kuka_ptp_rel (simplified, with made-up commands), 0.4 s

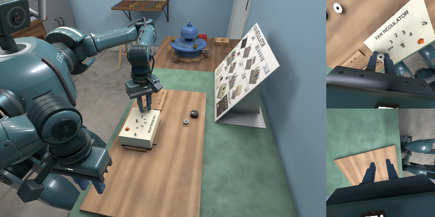R joints 135 61 -119 124 -67 88 -31, 351 -247 142, 0 0 -100, -100 2 0, 30. L joints 96 37 -87 118 98 -93 -151, 371 102 82, 0 -2 -100, -79 -61 1, 20. Torso joints 244. Base. Camera 560 -424 548, -17 74 -65, 98 20 -3

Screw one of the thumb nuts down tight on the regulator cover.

R: PTP_REL {A1 -0.01, A2 0.04, A3 -0.01, A4 -0.03, A5 -0.01, A6 0.01, A7 -0.06}
L: PTP_REL {A1 2.11, A2 0.06, A3 -2.33, A4 -0.05, A5 1.02, A6 1.74, A7 37.27}
L: GRIP(35.4)
